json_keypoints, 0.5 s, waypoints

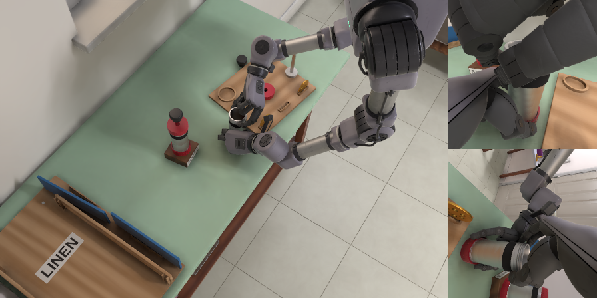R 324 -2 128, 65 26 -71, -37 93 0, 54, tips 14 12 124, 24 81 125, 5 80 126, -11 40 63, -27 38 56. L 329 -2 20, -2 -62 -79, -100 4 0, 54, tips 15 -11 124, 23 -79 125, 5 -81 125, -12 -43 56, -28 -40 50. Base. Camera 377 876 1419, 0 -51 -86, -100 1 -1
{"right": {"points": [246.1, -33.0, 213.1, 338.1, -36.1, 127.8, 310.9, 32.5, 127.8], "thumb": [14.4, 11.6, 124.5], "index": [23.5, 80.6, 125.5], "middle": [5.0, 80.3, 125.5], "ring": [-11.4, 40.2, 63.1], "little": [-27.1, 37.7, 56.3]}, "left": {"points": [332.1, 72.2, 114.4, 292.1, -0.4, 20.0, 366.4, -3.4, 20.1], "thumb": [15.4, -10.5, 124.1], "index": [23.4, -79.1, 125.3], "middle": [5.0, -80.7, 124.8], "ring": [-11.8, -42.9, 55.8], "little": [-27.8, -40.3, 50.3]}, "base": [0.0, 0.0, 0.000]}

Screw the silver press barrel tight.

{"right": {"points": [287.2, -78.0, 212.2, 361.8, -21.4, 127.7, 293.3, 15.4, 127.5], "thumb": [15.3, 9.9, 124.4], "index": [23.8, 81.1, 125.5], "middle": [5.0, 81.1, 125.5], "ring": [-11.4, 40.2, 66.1], "little": [-27.1, 37.7, 59.3]}, "left": {"points": [379.4, 51.9, 114.4, 308.2, 17.0, 19.6, 352.0, -23.0, 20.0], "thumb": [17.7, -35.2, 120.1], "index": [23.4, -67.7, 123.4], "middle": [4.0, -67.1, 121.9], "ring": [-11.7, -43.0, 55.8], "little": [-27.5, -39.9, 50.7]}, "base": [0.0, -0.1, 0.000]}
